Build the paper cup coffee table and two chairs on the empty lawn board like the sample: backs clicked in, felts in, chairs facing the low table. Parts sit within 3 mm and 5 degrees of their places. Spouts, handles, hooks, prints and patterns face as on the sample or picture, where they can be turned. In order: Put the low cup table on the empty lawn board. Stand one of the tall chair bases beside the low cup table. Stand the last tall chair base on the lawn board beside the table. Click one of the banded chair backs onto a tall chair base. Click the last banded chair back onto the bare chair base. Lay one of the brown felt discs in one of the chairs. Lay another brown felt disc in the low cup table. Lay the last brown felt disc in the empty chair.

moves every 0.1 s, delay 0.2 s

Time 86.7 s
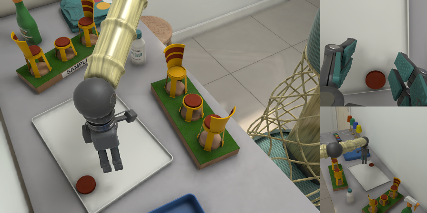C550 R462677352501600501524500403064e502581461

R478513483499491501500
R487508489499495501500
R494503495
R498501499500499502500
hold
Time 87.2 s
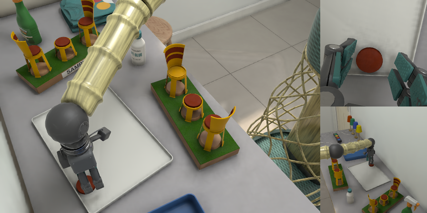C550 R450684343501600500541500409064e506594444

hold
hold
hold
R500499500
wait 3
R500503501500500500493
R500508501
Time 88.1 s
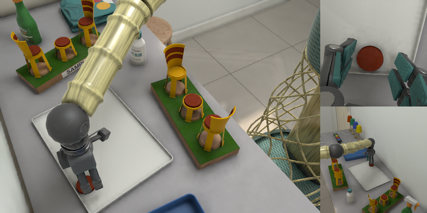C550 R449684343500600500541500409064e506594444

R500514502
R500518502
R500516501
R500511500
R500506500500500500500
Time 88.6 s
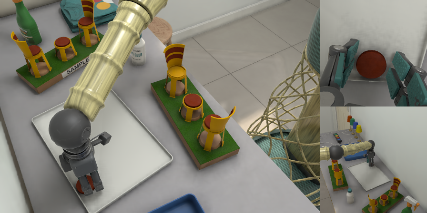C550 R449691344500600500541500409057e506598444

R500505500
R500503500
hold
R500500500500500500495
hold
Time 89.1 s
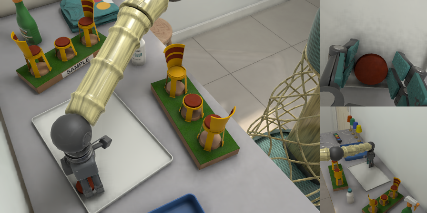C550 R449694344500600500541500409057e506600443

hold
hold
R501499500
R501495500
R500490500
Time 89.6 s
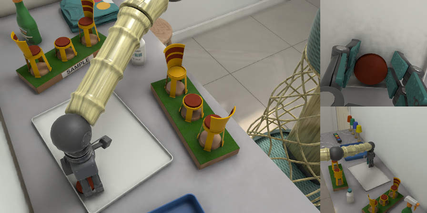C550 R449694344500600500541500409052e506600443

R500483500
R500478500
R500480500
R501487500
hold
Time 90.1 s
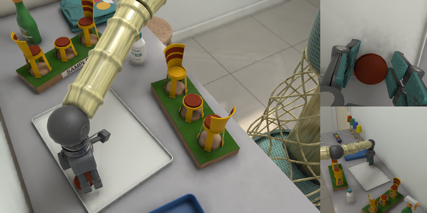C550 R449686344500600500541500409052e506596444

R500498499
hold
hold
R504497504500503500500
R509494510500506500500
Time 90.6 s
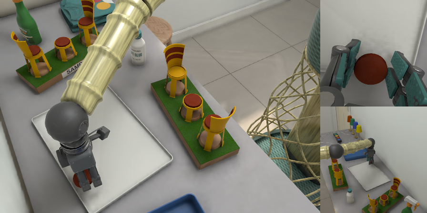C550 R449684344500600500541500409052e506594445

R517489518500511500500
R525484526500516500500
R532479533500521500500
R537477538501525499500e495463546
R539477540501526499500e498463545
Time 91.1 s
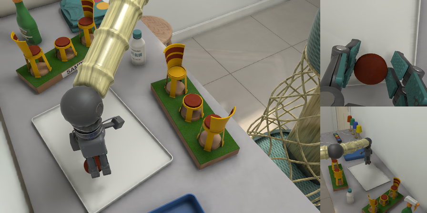C550 R458678353499600500522500402052e503587456

R540478541501527499500e501465547
R541480542500527499500e503468546
R541481543500526499500
R541482542501526499500
R541484542501527499500
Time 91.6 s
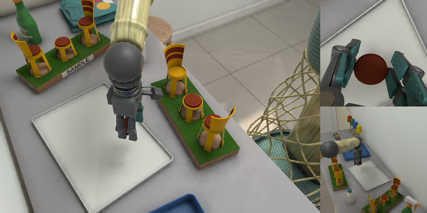C550 R479667374499600499473499404052e502567481

R541485542501527499500
R541486543501526499500
R541488543501526499500
R541489542501526499500
R538491537501523499500
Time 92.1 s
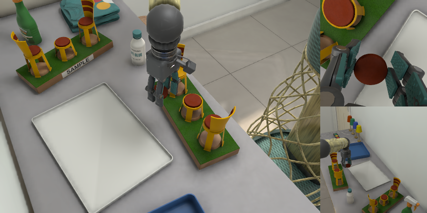C550 R501659397499600500431499428052e508553504

R532494531500520499500
R522497522500514499500
R512497513501508499500
R506499506501504499500
hold
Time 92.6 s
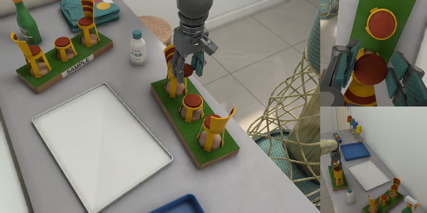C550 R517655413499600499411499455052e514546521

hold
hold
R496502503
R493505508
R489510515
R486513519e501512518
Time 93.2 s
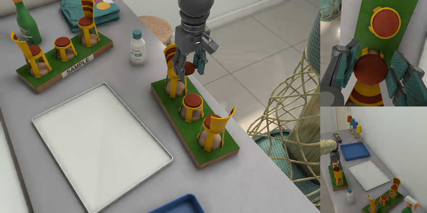C550 R518656415500600500409500458052e515545523

R489512516e500512515
R494510510e500508509
R499508504e499505502
R501507500
R500505499
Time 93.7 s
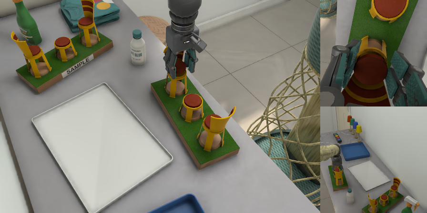C550 R513661423500600500409500458052e515550530

R500503500500500500506
R500501500
hold
hold
hold
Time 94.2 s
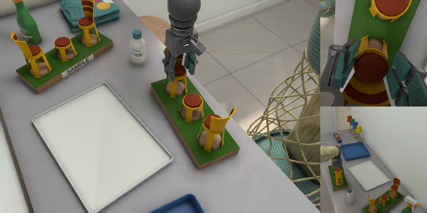C550 R512664423500600500409500458058e515552530

R501497500
R501493500
R500487499
R500483499
R500485500
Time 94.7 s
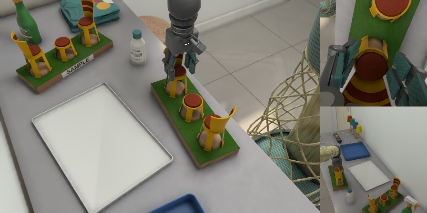C550 R513663423500600500409500458058e515551531

R501491500
R500496499
R500499499
hold
hold
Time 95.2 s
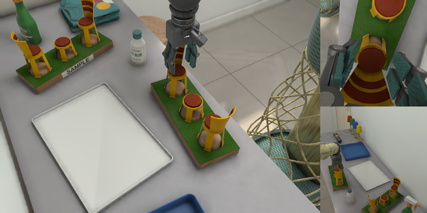C550 R513657423500600500409500458058e517548532

R502494498
R504488495
R509477491500500502500
R515468489499500504532
R523462491496500506500
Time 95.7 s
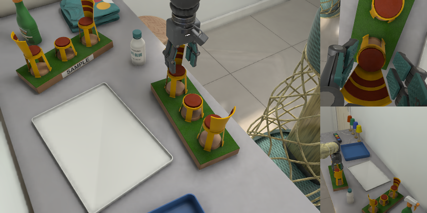C550 R513654422500600500409500458058e517547532

R530461495495500509500
R534461497494500510500e518477511
R536463496494500510500e518477509
R534468496495500509500e517477504
R531473496496500508500e515478501
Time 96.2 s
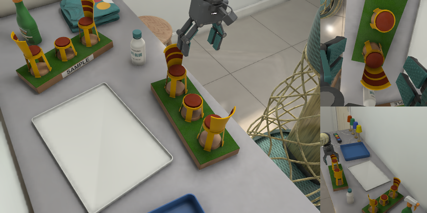C550 R526634419486599493410484459090e525535534

R522481497497500506500
R513489498498500503500
R506496499499500501500
hold
hold
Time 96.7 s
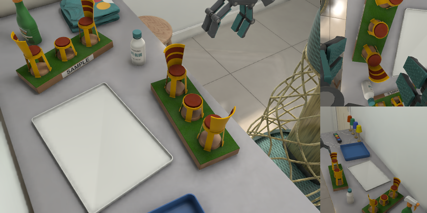C550 R541622417473595485413469461090e532525535

hold
R498500501500502499460
R495501502501506498460
R490503505501512496460
R485504508502518495461
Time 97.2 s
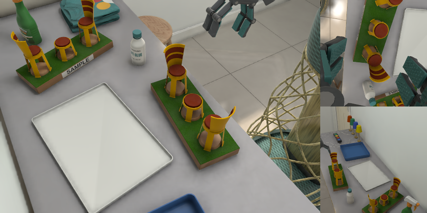C550 R540622417473595486412470463083e532525535

R481506511502524494500
R478507512502528492500
R477509513501529491500
R477510513500530492500
R477510513499530492500
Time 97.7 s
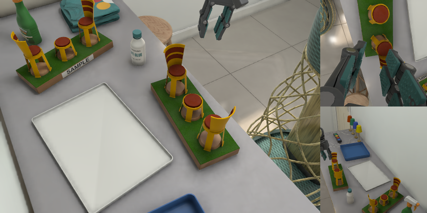C550 R531625423483598498402483502035e531526536

R477510512498529492500e496516514
R478512512497529492500
R478513512496530493500
R478513512495530493500
R479512511495528494500
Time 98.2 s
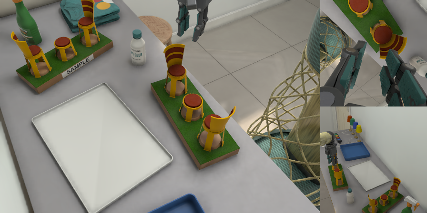C550 R518631430499600499416499555035e530533542

R482511509495525495500
R485510507496521496500
R490507505497514498500
R494504503498508499500
R498501500499504500500
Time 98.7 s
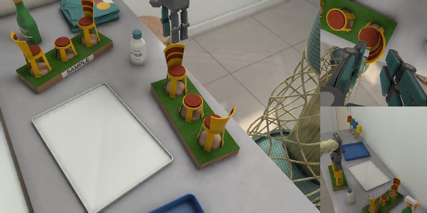C550 R508637435507599489451513586035e530541552

R500499499
hold
hold
R500506499
R500514498
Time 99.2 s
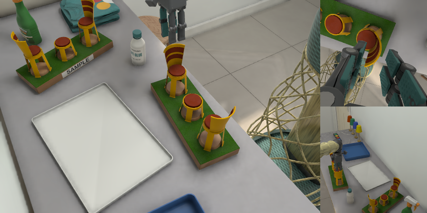C550 R507638436507599487456515588035e531542553

R501527497
R503538495
R503540495
R503536495
R503526496e490511492
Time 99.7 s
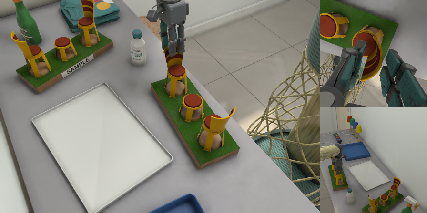C550 R507651434507599487455514588035e527545549

R502516498
R501507499
R501502499
hold
R501500500500500500477
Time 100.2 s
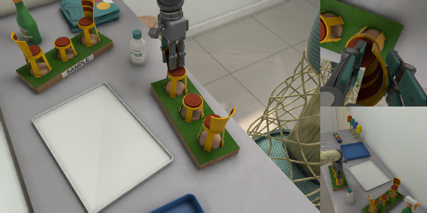C550 R508662433507599487455515588035e523549545

hold
hold
hold
R500499499
R500498499
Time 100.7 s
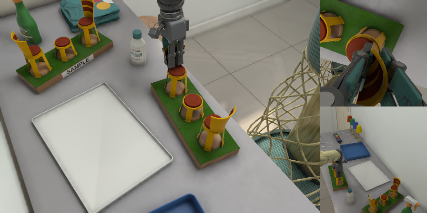C550 R508662433507599487455515588013e523549545

R500496500500501500500
R500497502500502500500
R500500503500503500500
R500503502500503500500
R500503500500501500521
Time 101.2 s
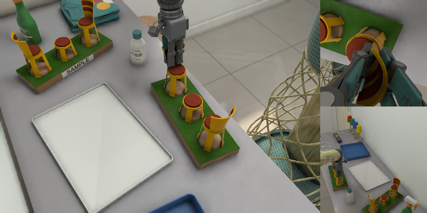C550 R508661433506599487457515589013e523549546

hold
hold
hold
hold
hold
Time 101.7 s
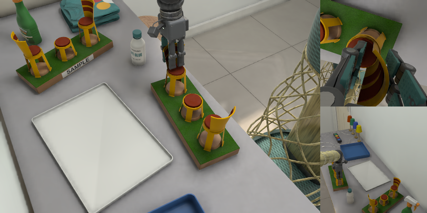C550 R508662434506599487459515590034e523549546

R500495500
R500488501
R499477503
R499467504
R498458504
R499453504500500501540
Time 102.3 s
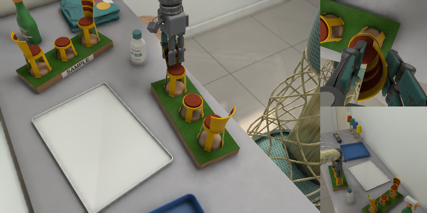C550 R507656434506599487459515590034e525548548

R505453498498500505540
R512455492497500509540
R516455488496500512540
R517456486495500513500
R517462486495500511500e515485507
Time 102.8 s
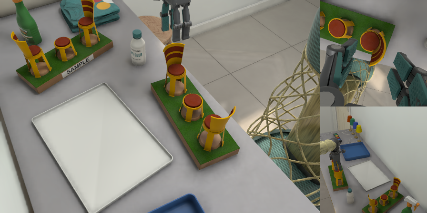C550 R509632435499599483458514590071e534539556

R515469488495500509500
R510478491496500507500
R506487494498500504500
R504494497
hold
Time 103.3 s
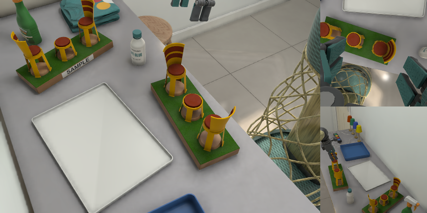C550 R517614429480595475455514588090e542531558

R500500500
hold
hold
hold
hold
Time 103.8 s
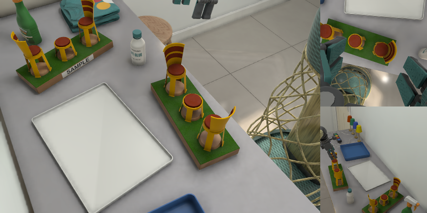C550 R518612428478594474455514588090e543530558

hold
hold
hold
hold
hold
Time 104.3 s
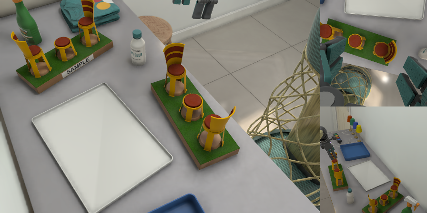C550 R518612428478594474455514588090e543530558

hold
hold
hold
hold
hold
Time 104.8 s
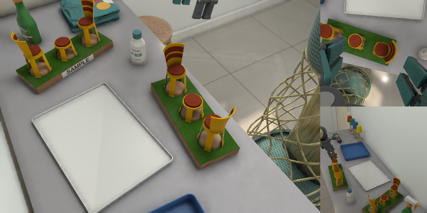C550 R518612428478594475455514588090e543530558

done
